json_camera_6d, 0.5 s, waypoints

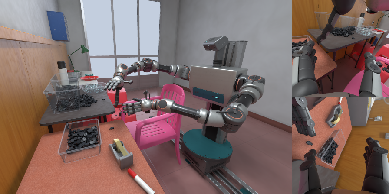R -187 -2 783, -10 77 -63, -6 -63 -77, 126, tips 0 -76 144, 23 74 147, 0 74 147, -23 74 147. L -102 43 890, -95 -4 31, 31 -35 88, 126, tips 0 76 145, 23 -74 147, 0 -74 147, -23 -74 146. Base. Camera 466, 0 -94 -33
{"right": {"position": [-0.187, -0.002, 0.783], "rotation": [0.993, 0.044, -0.112, -0.059, -0.633, -0.772], "gripper": 0.126, "thumb": [0.000, -0.076, 0.144], "index": [0.023, 0.074, 0.147], "middle": [0.000, 0.074, 0.147], "ring": [-0.023, 0.074, 0.147]}, "left": {"position": [-0.102, 0.043, 0.890], "rotation": [-0.075, -0.934, -0.349, 0.308, -0.355, 0.883], "gripper": 0.126, "thumb": [0.000, 0.076, 0.145], "index": [0.023, -0.074, 0.147], "middle": [0.000, -0.074, 0.147], "ring": [-0.023, -0.074, 0.146]}, "base": [0.000, 0.000, 0.000]}

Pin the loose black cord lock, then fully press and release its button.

{"done": true}
